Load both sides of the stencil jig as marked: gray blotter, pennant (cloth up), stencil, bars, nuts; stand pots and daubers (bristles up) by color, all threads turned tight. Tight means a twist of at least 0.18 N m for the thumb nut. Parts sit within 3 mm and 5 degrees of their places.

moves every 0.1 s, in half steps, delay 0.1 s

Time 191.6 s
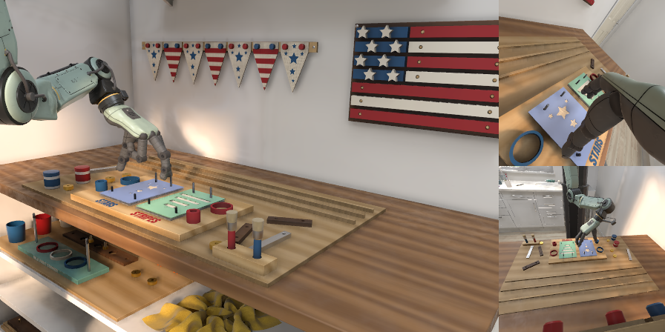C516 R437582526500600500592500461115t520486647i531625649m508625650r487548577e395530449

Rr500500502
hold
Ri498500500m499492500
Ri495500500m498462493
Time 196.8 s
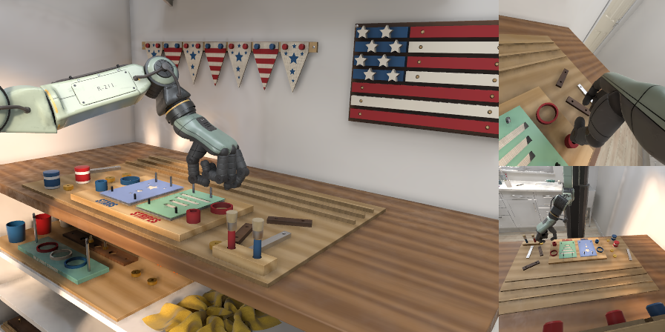C516 R489582478499600501594501465018t522530628i523582630m508552590r487548580e393532430

R536536474
R531544477
R528546477
R525542480
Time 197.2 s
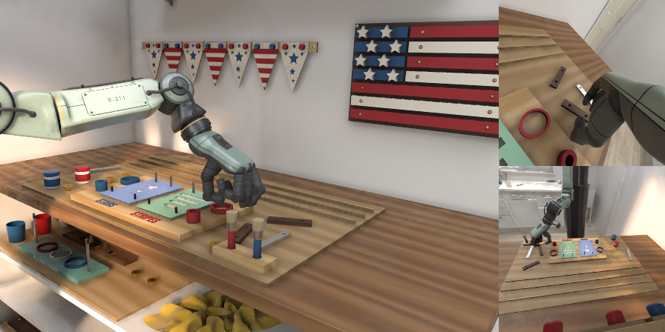C516 R496591472499600500594501465018t522530628i523582630m508552590r486548580e395532430

R524536481500498497500
R520530486
R514524488
R507512493
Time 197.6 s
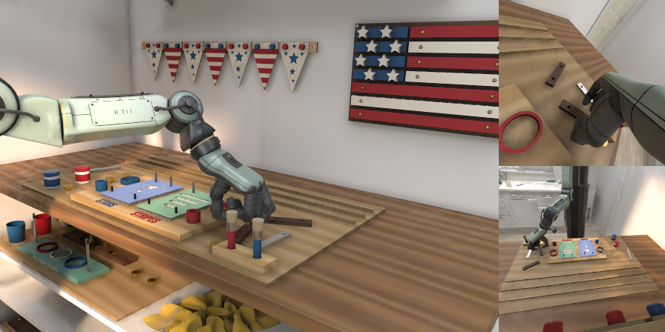C516 R501598469500600500594500466018t522530628i523582630m508552590r486548580e397532430

R503504497
hold
hold
R497508500
R496518499
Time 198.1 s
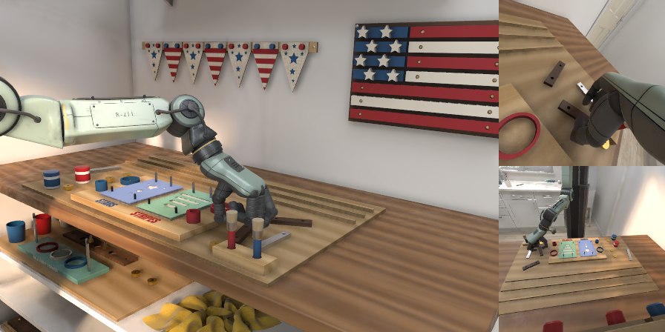C516 R501599469501600500594500466018t522530628i523582630m508552590r486548580e397532430

R496522499
R496520499t500501500i500498500
R499512499t500505500i501495500
R500506500
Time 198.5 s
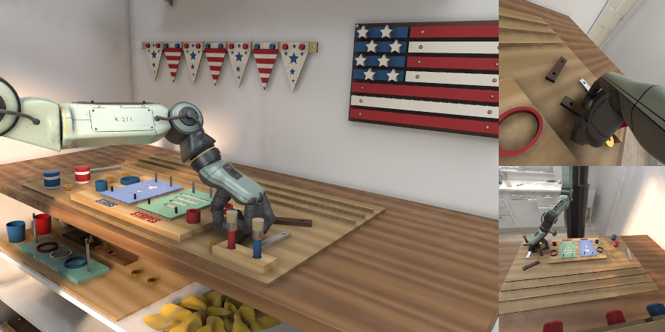C516 R500603468500600500594500466017t522531628i523581630m508552590r486548580e397532430

R500502500i500496500
R500502500499500501500t500502500
Ri500497500
Rt500502500i501496501
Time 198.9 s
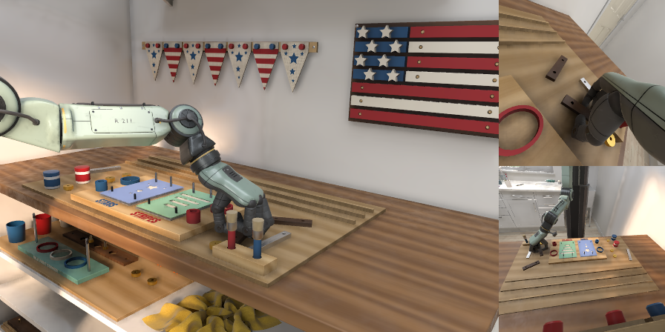C516 R501603468500600500594500466010t522536629i524576630m508552590r486548580e398532431

Rt500503500
Rt500500499i499500500
Rt500502498i500499498m500500498r500500498
Rt501504498i501496498m500499496r500500496
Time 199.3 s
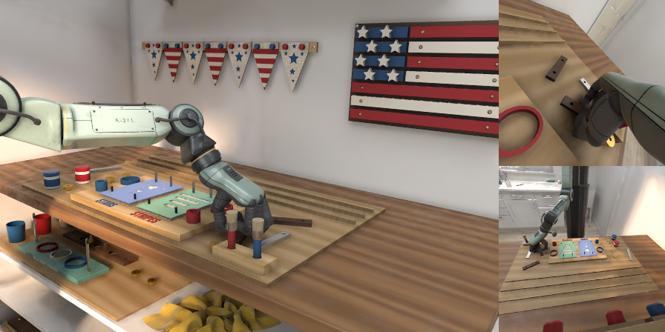C516 R501603468500600500594500466008t522536629i524575630m508552590r486548580e398532431

Rt501505498
R500496500i501495499m500500496r500500496
R500494500t500505499m500500496r500500497
R500488500i500495498m500500496r500500497
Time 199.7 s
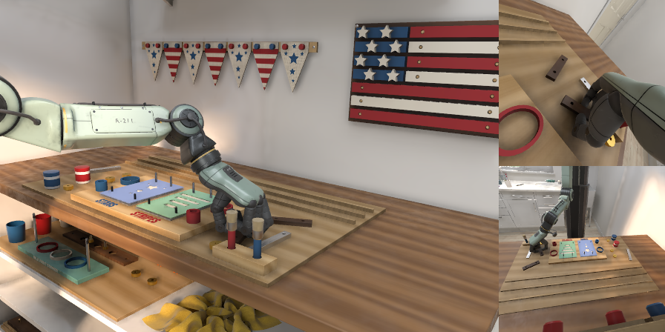C516 R500603468500600500594500466007t523537628i524574630m508552584r487548575e398532431

R500484500t500506499m500500496r500501497
R500478500m500500496r500501497
R500476500
R500486500t501505498m500501497r500501497
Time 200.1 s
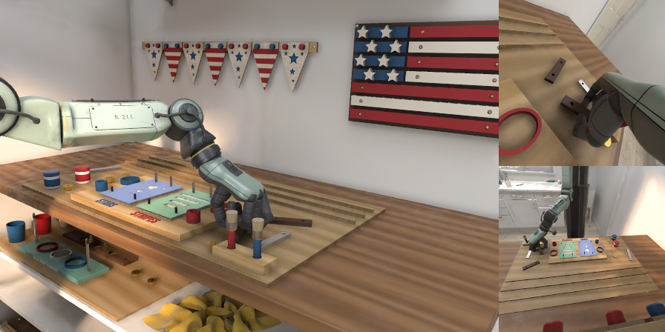C516 R500599468500600500594500466006t522538628i524574630m508552579r486549571e397532430

hold
R500500500
Ri501494498m500502498r500502499
R497496503
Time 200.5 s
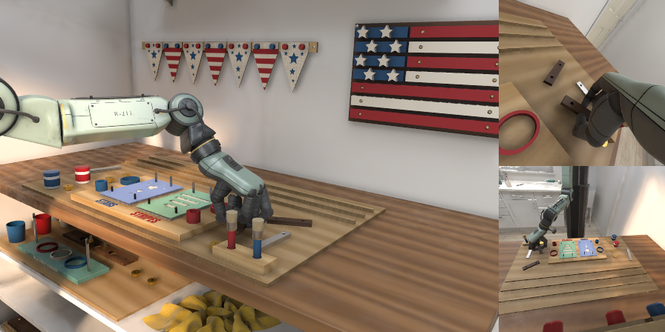C516 R500598468500600500594500466007t522537628i524574630m508553577r486550568e397532430

R488480516500492500500
R477460533500484500500
R467444549499476499500
R457438559499472499500
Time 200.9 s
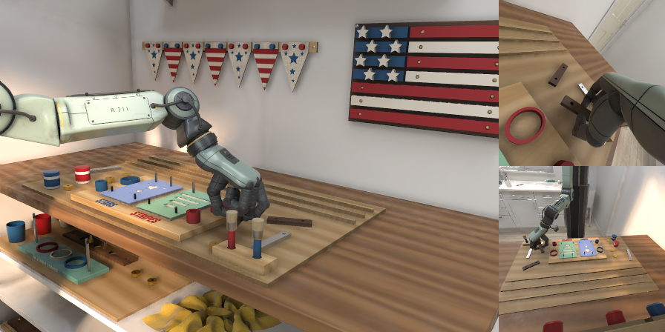C516 R497592473500600500596499474008t522537628i524574631m508555575r486552568e394532429

R449454570500466500500
R443472579501462501500
R441488582501460501500
R439498583500458500500
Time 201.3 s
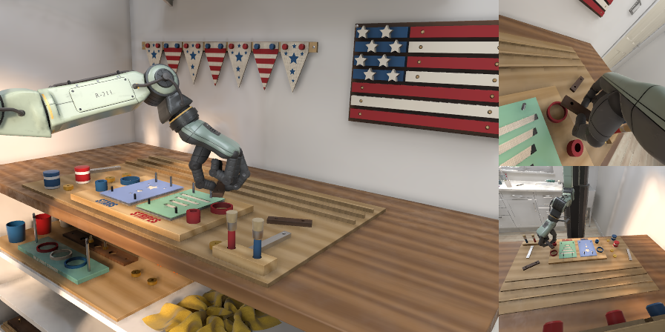C516 R485583489501600499600499500008t522537628i524574631m508555575r486552568e389533427

R439502586500458500500
R439502586503458500500
R439502586503458500500
R439502583501458501500
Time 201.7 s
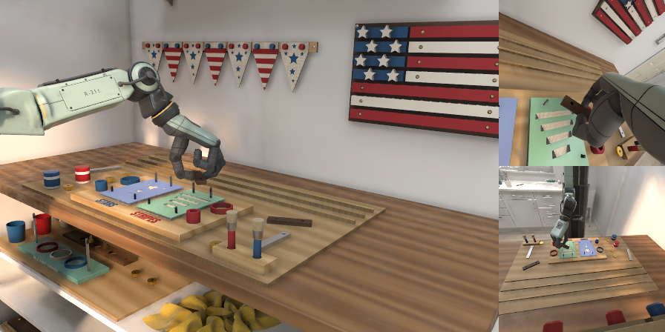C516 R472583507503600499595498531008t522537628i524574631m508555575r486552568e388533428

R439500583501458501500
R441504585503458500500
R441510585503460500500
R442518580501462501500
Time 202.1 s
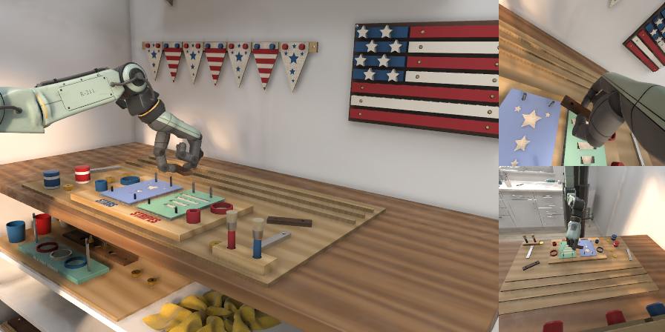C516 R458583525504600500581497559008t522537628i524574631m508555575r486552568e389532431

R452520567501466501500
R464518552503474500500
R479514530503486500500
R493510510
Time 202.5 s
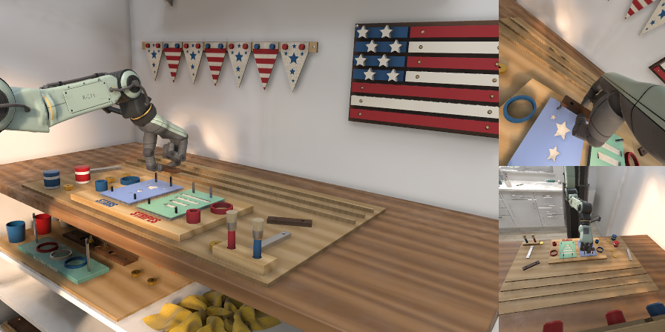C516 R448587538504600501566497575008t522537628i524574631m508555575r486552568e391532435

R500506500501498501500
R501504499
hold
hold
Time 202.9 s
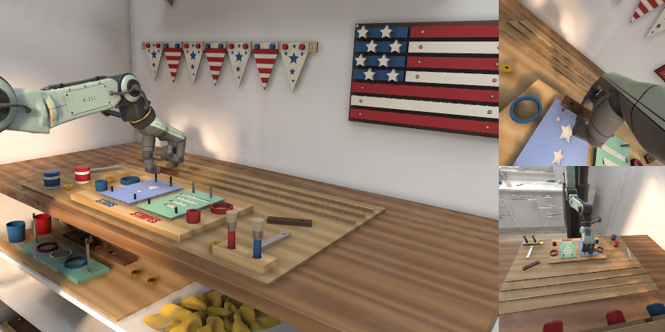C516 R448588539503600502565497576008t522537628i524574631m508555575r486552568e391532435

hold
R499504499501502499500
R499506499503502497500
R499506499503500497500
R500506500
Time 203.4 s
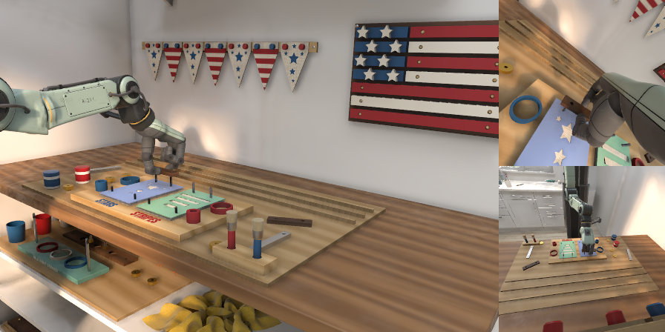C516 R448589539505600503565495575008t522537628i524574631m508555575r486552568e390532434

R500510500
R500512500
R500508500
R500504500
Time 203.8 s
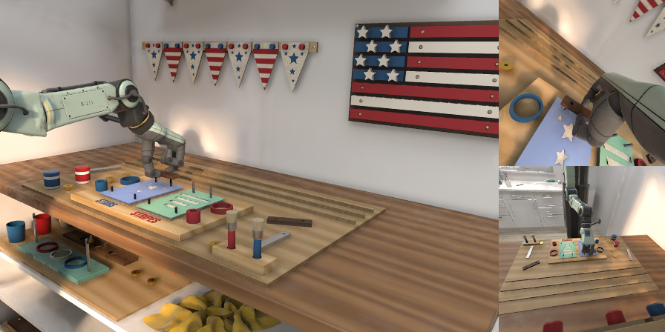C516 R448591539505600503565494576008t522537628i524574631m508555575r486552568e390532434

hold
hold
R500506500
R500512500
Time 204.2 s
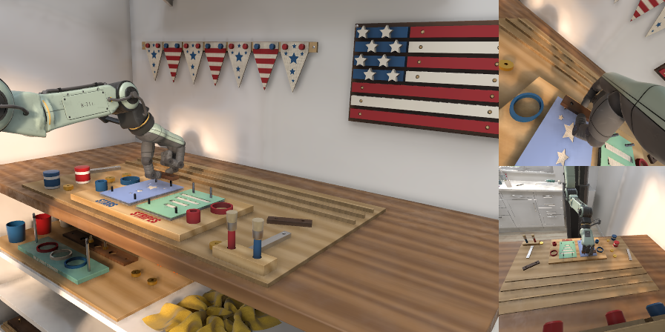C516 R448592539505600503565494576008t522537628i524574631m508555575r486552568e390532434

R500514500
R500514500
R500514500
R500514500t501503499i501495497
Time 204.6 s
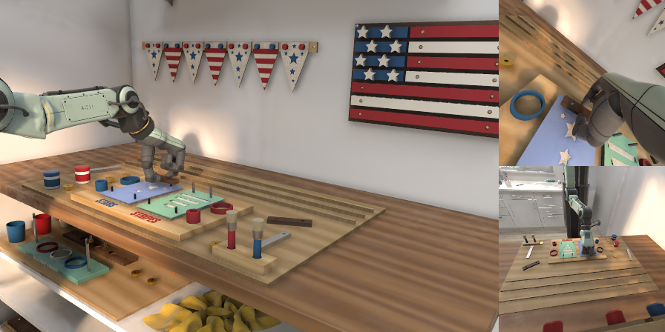C516 R448595539505600503565494576008t522537628i524574631m508555575r486552568e390532435

R500508500t500501500i500498499
R500504500t499500500i500501500
Rt500499500
Ri500501500
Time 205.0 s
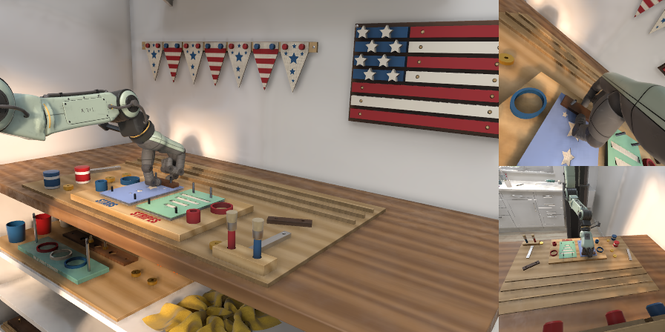C516 R448597539505600504565494576009t522537628i524575631m508555575r486552568e390532435

Rt500498500i500501500
Rt500496500i499503500
Rt500492501i499508500m500499504r500498503
Rt500491501i499509499m500499507r500497507
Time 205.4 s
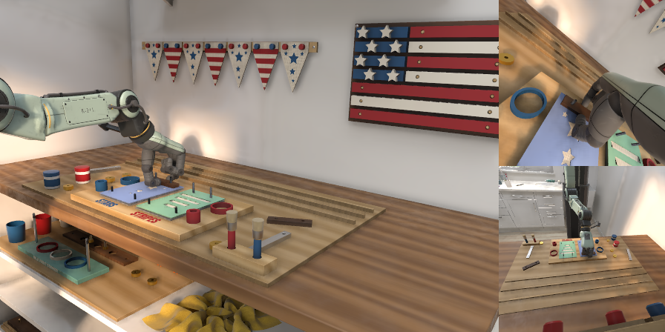C516 R448597539505600503565494576013t522534628i523577631m508554575r486552568e390532435

Rt500492501i499506500m500500507r500497508
R506496494500504500500t500502501i500498500m500499510r500498509
R521480473500514500500t500502500i500497500r500500505
R537462453500526500500t501505499i501495499m500499502r500501500
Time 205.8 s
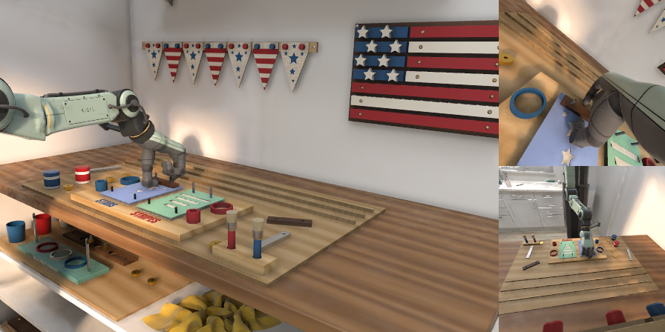C516 R449596538505600503567495574020t522529629i523583630m508553587r487548578e390532434

R551456435499536501500t501506498i501495498m500500496r500500496
R559462427499542501500t500501500i500499500m500500501r500500501
R565476421499546501500t500497501
R566492417499546501500t500499500i500499500m500500502r500500502
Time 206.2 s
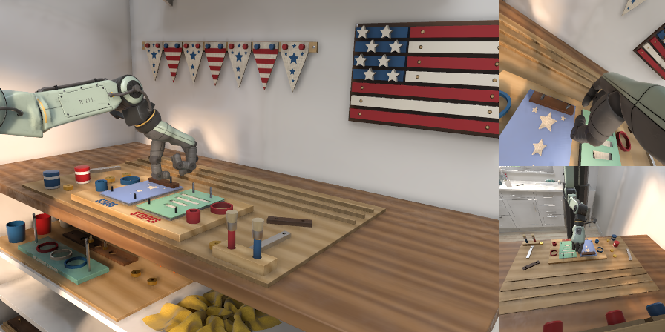C516 R461587523504600502585495553014t523532628i523579629m508552587r487549578e389533430

R568498415497546500500t500501501i500501501m500500501r500500501
R568500415497548500500t500501500i500499500
R569500417499548501500t500501501i500501501
R569500417499548501500
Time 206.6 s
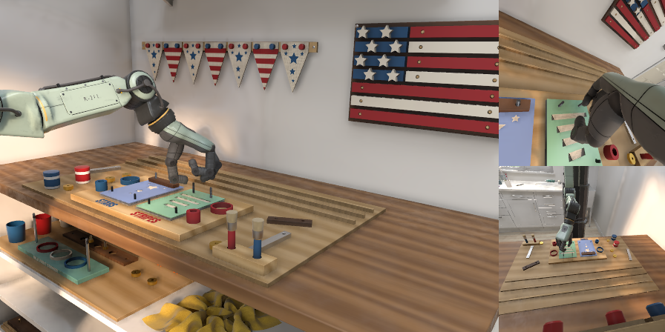C516 R475587505503600501598497520015t523532629i523579630m508552589r487549579e390533429

R569500417497548500500
R568500415497548500500
R568500415500548500500
R568500415500546500500
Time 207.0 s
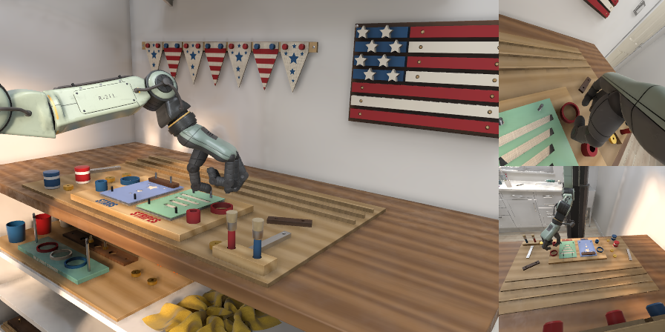C516 R490587487501600500599499484014t523533629i523580631m508552589r487549580e395532431

R569504417497546500500
R568514418497546500500
R562532424500544500500
R555544431500540500500
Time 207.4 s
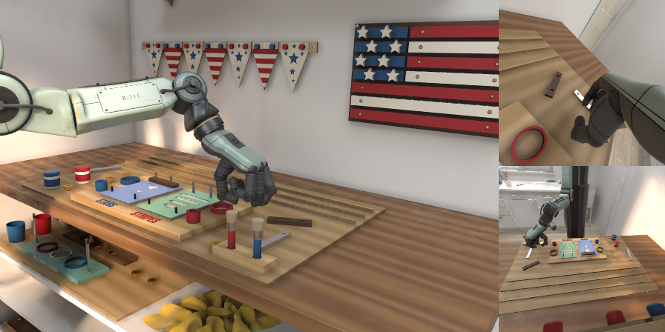C516 R505589469500600500587500451014t523533629i523580631m508552589r487549580e404530435

R546544444499532499500
R535536458499524499500
R518520478
hold
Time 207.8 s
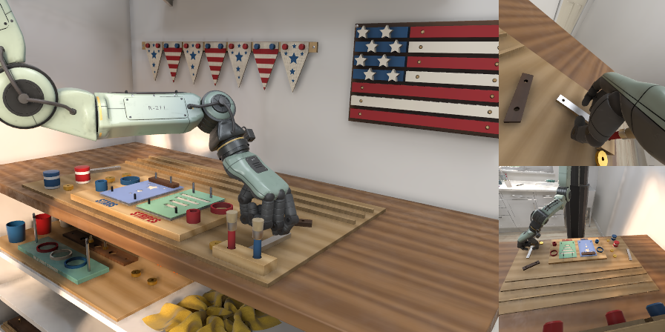C516 R514598458500600500575501434014t523533629i523580631m508552589r487549580e412528436

hold
hold
R499510501
R499520501
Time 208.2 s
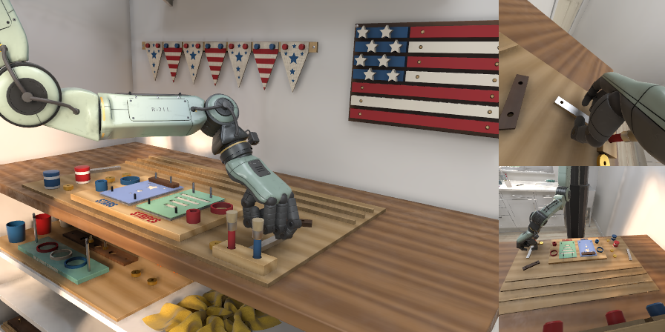C516 R514598458500600500575500434014t523533629i523580631m508552589r487549580e412528437

R500522500
R501520501t500502500i500498500
R500514500t499505500i500495500
R500506500i500495500
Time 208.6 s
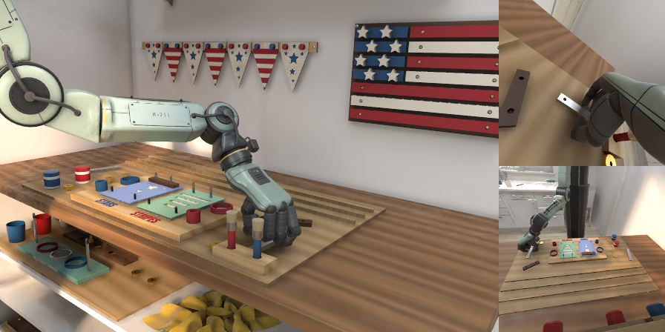C516 R514603458500600500575500434013t523534629i523579631m508552589r487549580e413528437

Rt500503499
Rt500502499
Ri500497500
Rt500502500i501495500
